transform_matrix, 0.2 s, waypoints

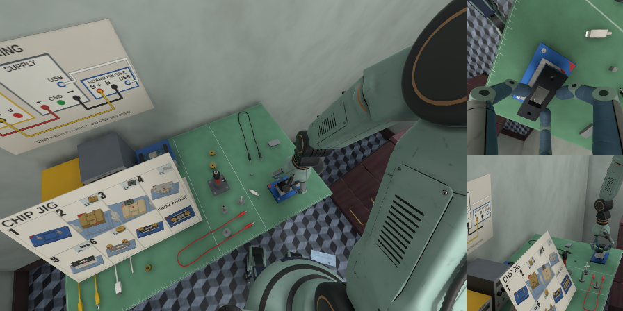R 326 48 53, -1 0 -100, 82 57 -1, 40, tips 0 -32 134, 22 13 132, -22 14 132. Base. Camera 38 219 709, 49 7 -87, 13 -99 0
matrix: -0.571 0.821 -0.012 0.326 0.821 0.571 0.002 0.048 0.009 -0.009 -1.000 0.053; gripper: 0.040; thumb: 0.000 -0.032 0.134; index: 0.022 0.013 0.132; middle: -0.022 0.014 0.132
base: 0.000 0.000 0.000

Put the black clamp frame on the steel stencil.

matrix: -0.571 0.821 -0.012 0.328 0.821 0.572 0.002 0.048 0.009 -0.009 -1.000 0.050; gripper: 0.026; thumb: 0.000 -0.028 0.132; index: 0.022 0.009 0.131; middle: -0.022 0.010 0.131
